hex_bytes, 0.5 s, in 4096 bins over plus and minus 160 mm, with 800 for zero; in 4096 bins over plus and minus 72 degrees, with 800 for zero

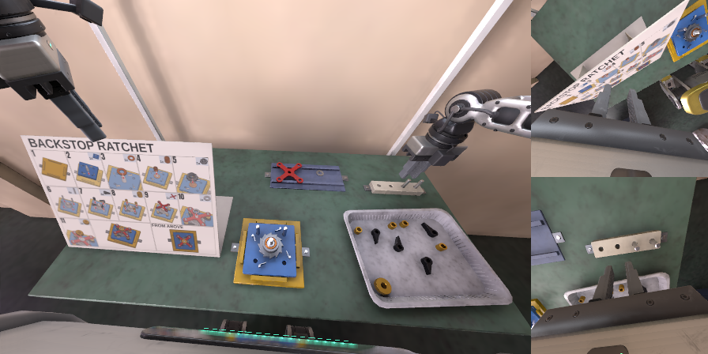R 427 395 345, 0 100 -1, 100 0 1, 22. L -282 169 248, 0 100 0, 63 1 -78, 30. Base. Head 4 50. Camera 500, 0 77 64, 100 0 0

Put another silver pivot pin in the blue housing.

8A89A09237FA809803C69800800800800800800BB1800800800800800
